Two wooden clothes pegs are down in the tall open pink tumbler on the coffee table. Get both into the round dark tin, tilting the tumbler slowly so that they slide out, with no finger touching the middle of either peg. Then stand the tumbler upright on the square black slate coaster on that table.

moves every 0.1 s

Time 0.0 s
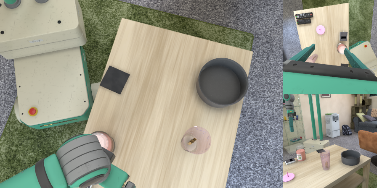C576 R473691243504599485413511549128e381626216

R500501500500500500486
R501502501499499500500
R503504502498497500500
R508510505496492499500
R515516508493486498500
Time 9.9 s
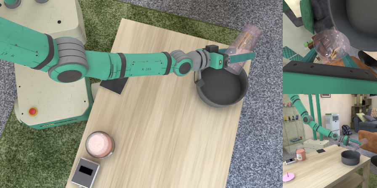C576 R594746352592530525461575553086e445678320

R503501494509504499500
R502501494509504498500
R502501495509503498500
R502502494509503499500
R503501494509503499500
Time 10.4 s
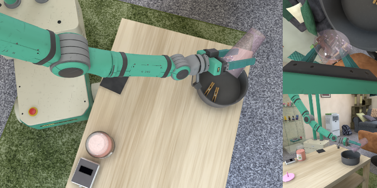C576 R594745349594524524466565568086e447677322

R502501494509504499500
R502501493509504499500
R502502494509503499500
R502501495508502499500
R502501496505502499500
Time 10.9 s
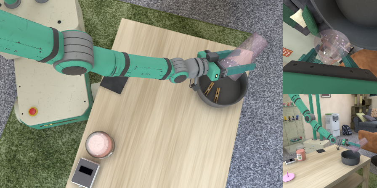C576 R595745345596519522472554579086e450674323

hold
R501502500501500500500
hold
hold
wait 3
R502502500
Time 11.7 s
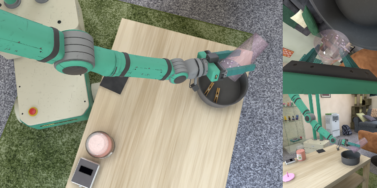C576 R595745345596518522472553580086e451674323

hold
hold
R501503500
hold
hold
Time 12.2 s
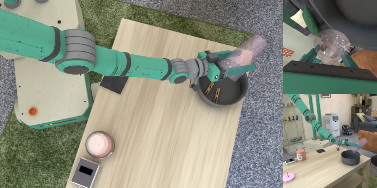C576 R595745345596518522472553580086e452673323

R499502500499500500500
R496501500497499499500
R487500500492496496500
R478498500488492493500
R468497499484489491500
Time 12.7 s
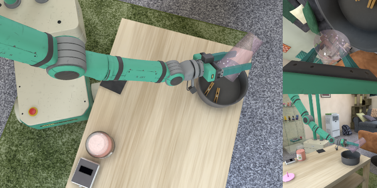C576 R590745345595516525470563572086e442680320

R462496500480488489500
R459497501479487488500
R459497502479486488500
R459498501479486489500e459515492
R458499500478487489500
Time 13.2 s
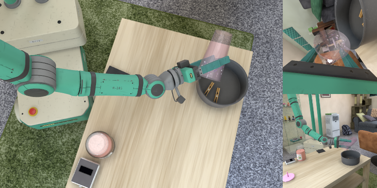C576 R568742346590511543473590533086e418691312

R458499499478487489500
R459499499479486489500
R459500499479486489500
R458501499478487488500
R458502499478487488500
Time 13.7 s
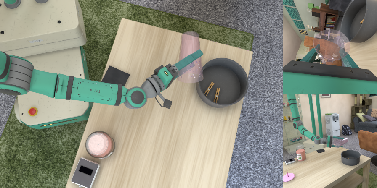C576 R547741346581515557487599493086e399695315

R459502498478486489500
R459503498478486489500
R458504498479486489500
R457504498479486489500
R458504497478487489500
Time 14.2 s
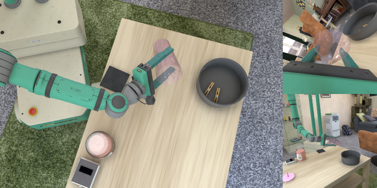C576 R522742345568527568517585450086e384696323

R458505497478487489500
R458506497478486489500
R458506497478486490500
R458506497478486490500
R458506496479486489500
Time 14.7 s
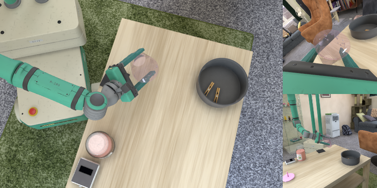C576 R499744344558544569546552428086e370694331

R459506496479486489500
R460506496479487490500
R463507496480487490500
R468509496483489491500
R473511497486491493500
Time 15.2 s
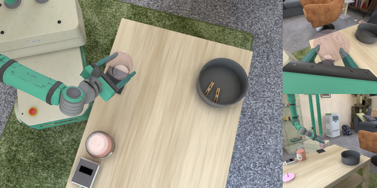C576 R478748342553558562569513429086e354690337

R480513498489493495500
R486515498492495497500
R492515499
R496515500498499500500
R499513500
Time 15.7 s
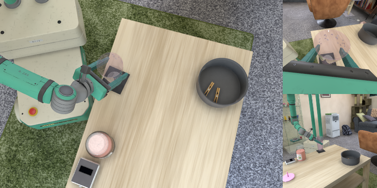C576 R472755341551563558575500434086e349688338

R500511500
R500509500
R500506500
hold
R500503500
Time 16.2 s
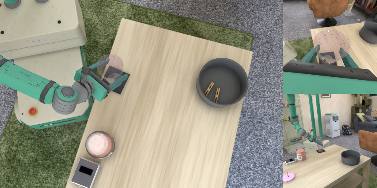C576 R472758341551563558575500434086e350688337

hold
hold
R500501500
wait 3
R500501500500500500540
R500501500500500500540
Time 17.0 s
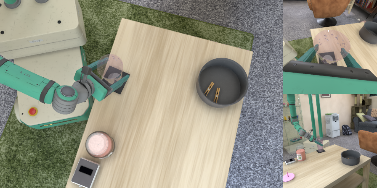C576 R472758341551563558575500434114e350688337

R500501500500500500530
hold
R499500499
R497498496
R492491491
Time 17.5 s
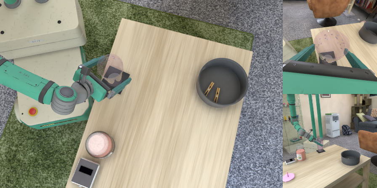C576 R471757340551563558575500434128e349688338

R486479483
R481468478
R481460477
R482457480
R486457484
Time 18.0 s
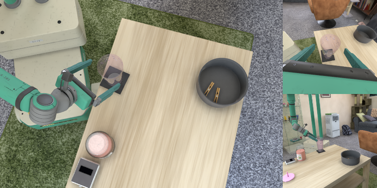C576 R461737329551564558575500434128e343685339

R490464489
R495477494
R498489497
hold
R500500500
